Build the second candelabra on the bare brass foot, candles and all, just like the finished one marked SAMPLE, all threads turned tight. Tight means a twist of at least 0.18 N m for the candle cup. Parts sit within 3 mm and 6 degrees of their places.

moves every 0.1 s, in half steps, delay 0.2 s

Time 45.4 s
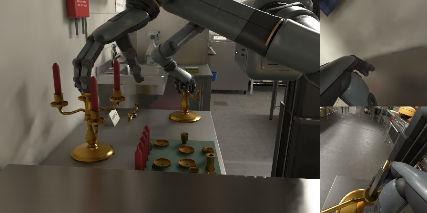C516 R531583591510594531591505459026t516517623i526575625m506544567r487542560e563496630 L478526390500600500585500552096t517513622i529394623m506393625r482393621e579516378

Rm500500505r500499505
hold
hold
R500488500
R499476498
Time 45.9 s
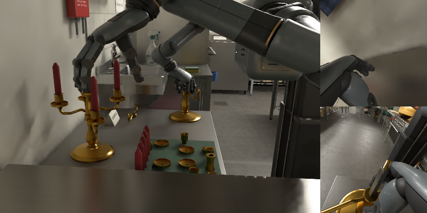C516 R531583591510594531591505459027t517517623i526576625m506544575r487540567e563496630 L478526390500600500585500552096t517513622i529394623m506393625r482393621e579516378

R492462484500494500500
R484456465500488500500t500497500i500503500
R473460442500482500500t500495500i500505500
R461468421499480498500
R458480409501478497500
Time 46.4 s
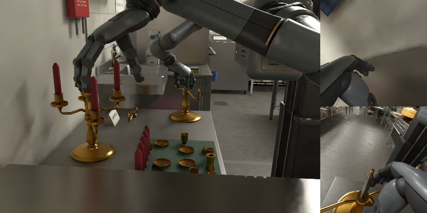C516 R527573584506595532594505466030t517514623i526578625m506544575r487540567e559496628 L478526390500600500585500552096t517513622i529394623m506393625r482393621e579516378

R458486405502476499500e409528450
R466492401500476500500e414526443
R473496398498478501500e416514433
R482500398498478501500e421504424
R488504398500476500500e422494413
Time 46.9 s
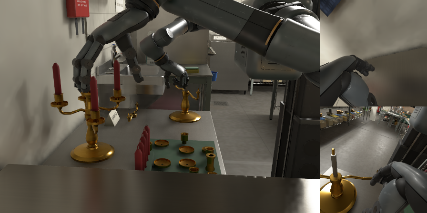C516 R518570560501594533599504485034t517512623i527580625m506544575r487540567e540502617 L478526390500600500585500552096t517513622i529394623m506393625r482393621e579516378

R496508396500474500500e429490407
R505510396498476501500e443504410
R515512398498476501500e455514411
R525516402498474501500e461506406
R535520404498474501500e467500401
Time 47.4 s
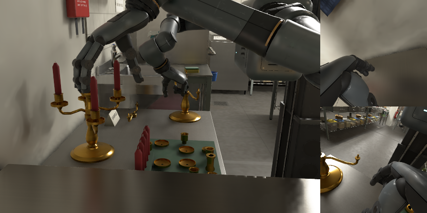C516 R516572532494594533600503508034t517512623i527580625m506544575r487540567e520502594 L478527390500600500585500552096t517513622i529394623m506393625r482393621e579516378

R543524407499476503500e476506401
R552526412501476502500e486520403
R556528417500476500500e495526408
R562532425497476499500
R568536431497476499500
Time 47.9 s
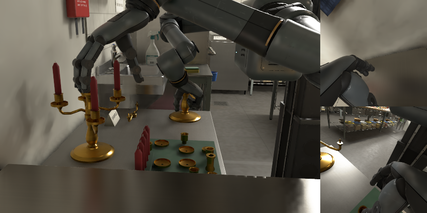C516 R527578506486594531595504531034t517512623i527580625m506544575r487540567e512505566 L478527390500600500585500552096t517513622i529394623m506393625r482393621e579516378

R570544437498476501500
R565550446498476501500
R552552461498480501500
R537554476498482501500e525552464
R520544491497486499500e523560492
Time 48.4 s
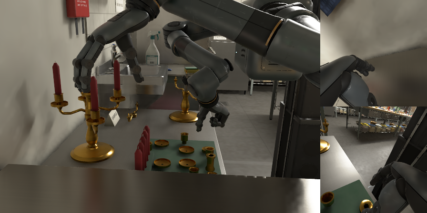C516 R546591488479594527585504553034t517512623i527580625m506544575r487540567e517517539 L478527390500600500585500552096t517513622i529394623m506393625r482393621e579516378

R507532501499492498500e519552507
R500518504e511534510
R499510503e507522510
R498504501e503512505
R498502501
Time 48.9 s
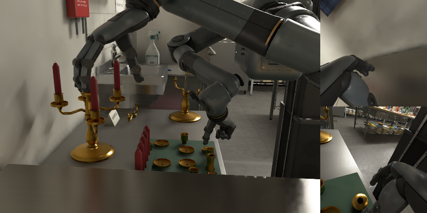C516 R548599487478594525581503559034t517512623i527580625m506544575r487540567e521528539 L478526390500600500585500552096t517513622i529394623m506393625r482393621e579516378

hold
hold
hold
R502508504
R501516506498498501500
R497526508e508522512
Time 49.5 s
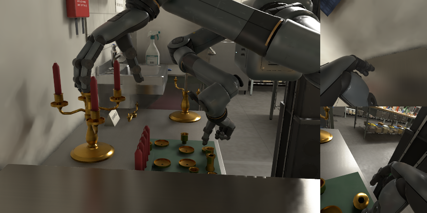C516 R548599487478594525581504559034t517512623i527580625m506544575r487540567e521529539 L478526390500600500585500552096t517513622i529394623m506393625r482393621e579516378

R493534510e514536516
R492534510e513530514
R493530510t500501500i500499500e512526512
R496522506e510520508
R497514503
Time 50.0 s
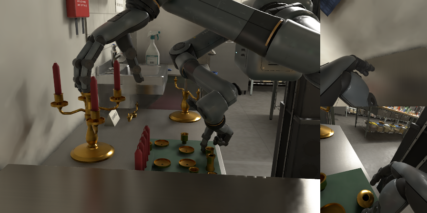C516 R547607490478594524581504559034t517512623i527580625m506544575r487540567e524535542 L478526390500600500585500552096t517513622i529394623m506393625r482393621e579516378

R496506502
hold
Rt500502500i500497500
Rt500508500i499492500
Rt500512500i499488500
R501502502t500504500i500495500
